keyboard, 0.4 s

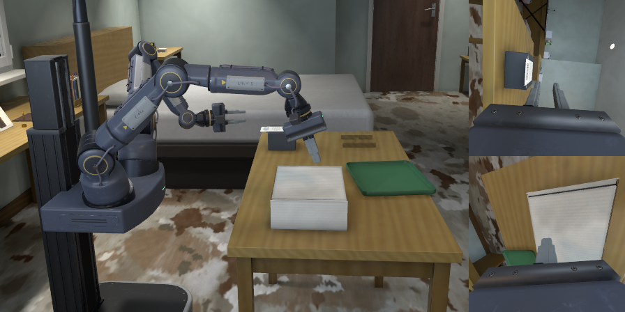R 212 471 1478, 34 94 -5, -93 34 13, 0. L 15 507 2180, 99 0 15, 0 -100 1, 25. Base. Camera 643, -1 30 96, 100 4 0

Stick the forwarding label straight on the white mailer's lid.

L> d10 f22 w2
